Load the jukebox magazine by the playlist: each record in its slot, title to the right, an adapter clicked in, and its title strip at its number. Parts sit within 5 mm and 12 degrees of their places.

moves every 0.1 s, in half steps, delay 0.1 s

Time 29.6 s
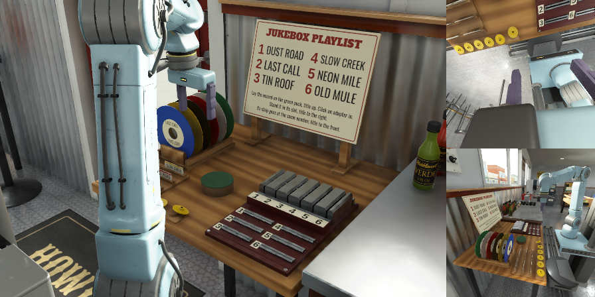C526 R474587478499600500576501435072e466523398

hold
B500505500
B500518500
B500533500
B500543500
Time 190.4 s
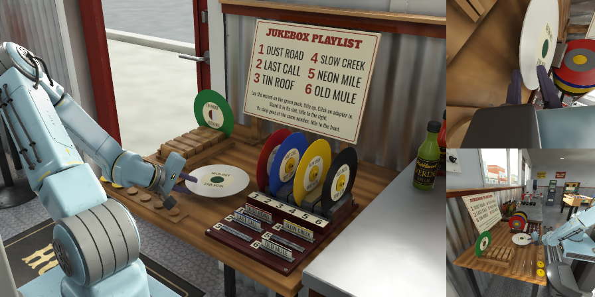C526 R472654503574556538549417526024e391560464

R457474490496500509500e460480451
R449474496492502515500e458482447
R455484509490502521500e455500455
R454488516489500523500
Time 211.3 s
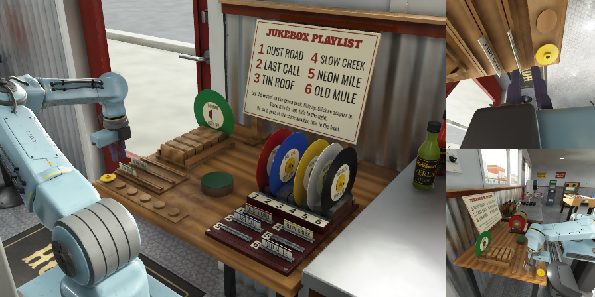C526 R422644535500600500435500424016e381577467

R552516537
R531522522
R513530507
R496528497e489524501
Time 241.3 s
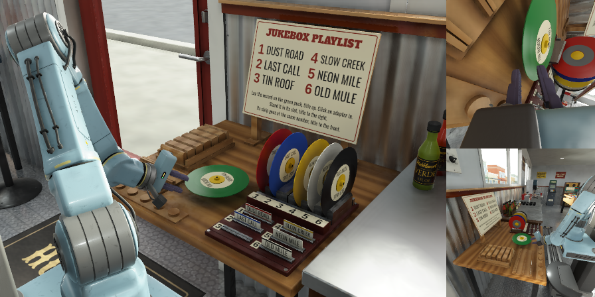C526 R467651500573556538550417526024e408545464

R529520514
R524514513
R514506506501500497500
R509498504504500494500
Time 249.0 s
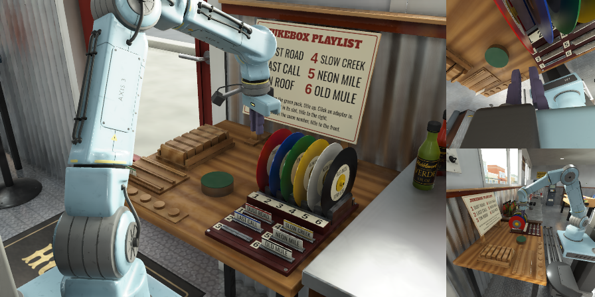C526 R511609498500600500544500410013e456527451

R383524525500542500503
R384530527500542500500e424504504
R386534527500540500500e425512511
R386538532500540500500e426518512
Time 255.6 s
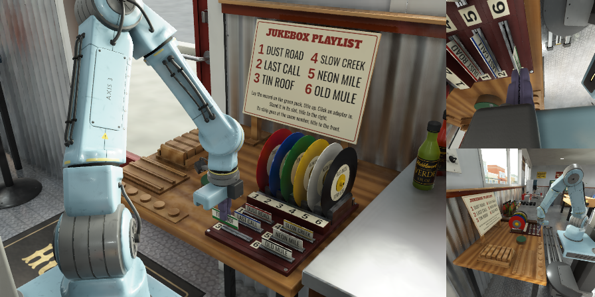C526 R497645458502600499435500424000e447529455

R517516494496500496500
R508514498498500496500
R503512501
R496508502503500501500
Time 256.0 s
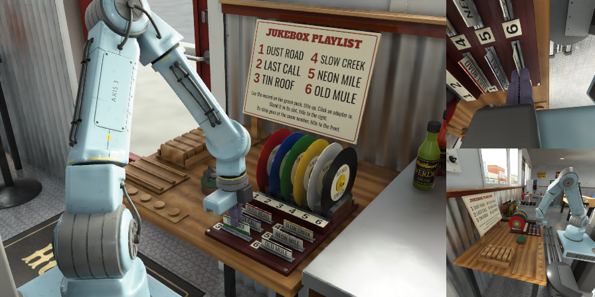C526 R502649456506600494435500424000e449533460

R496504502504500503500
R499504503506500508500
R501506502510500511500
R501510502507500510500
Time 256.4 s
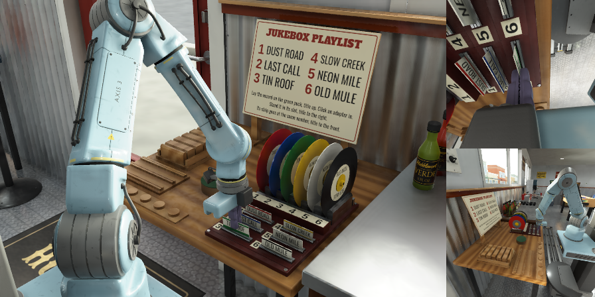C526 R502650457504600497435500424000e452533459

R501510502
R501508502
R501504502502500499500
hold
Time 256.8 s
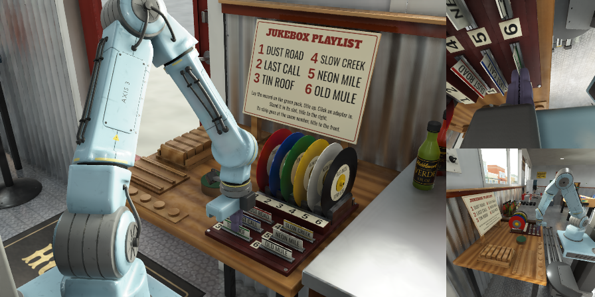C526 R502652457500600500435500424000e457533458

hold
R501500502500500500510
R501500502500500500507
hold
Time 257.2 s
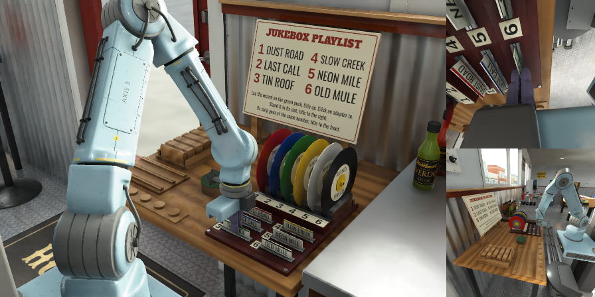C526 R502652457500600500435500424007e457533458

hold
R501494502
R501468502
R500440504500500500532
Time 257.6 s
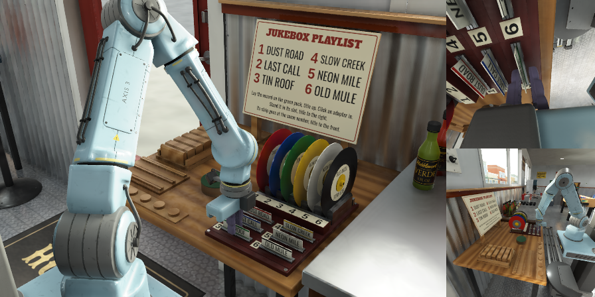C526 R502651457500600500435500424013e457533458

R487442518500498500500
R473458536500494500500
R460458554500490500500
R448448562500490500500
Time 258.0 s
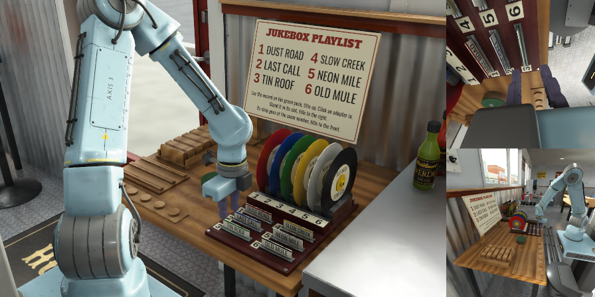C526 R498639463500600500438500422043e444526451

R443444569500490500500
R443446566500488500500
R455456554500490500500e453496481
R466468539500494500500e466500490
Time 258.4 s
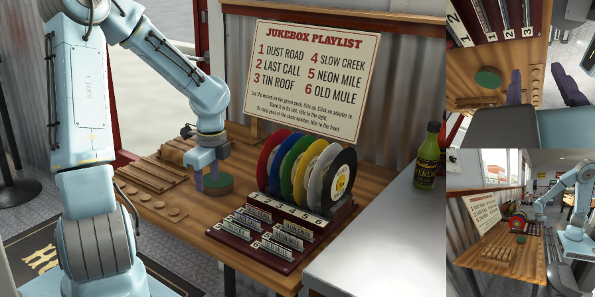C526 R487628475500600500444500417045e433524446

R482486522
hold
hold
R500500500
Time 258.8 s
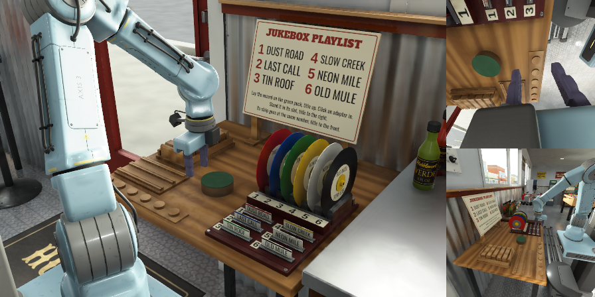C526 R483624480500600500446500416045e429524444

hold
hold
hold
hold
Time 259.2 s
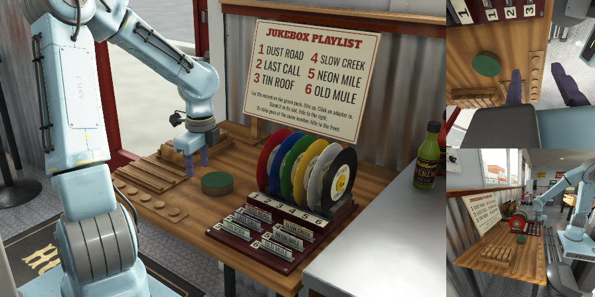C526 R483624480500600500446500416045e429524444

hold
hold
hold
hold
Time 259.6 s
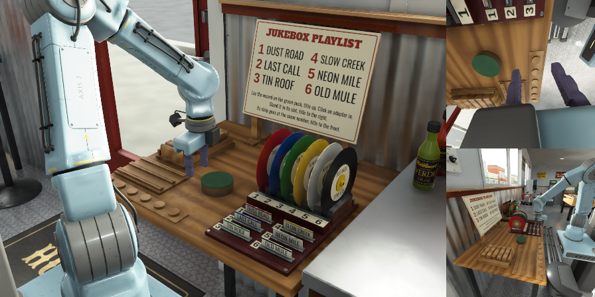C526 R483624480500600500446500416045e429524444

done
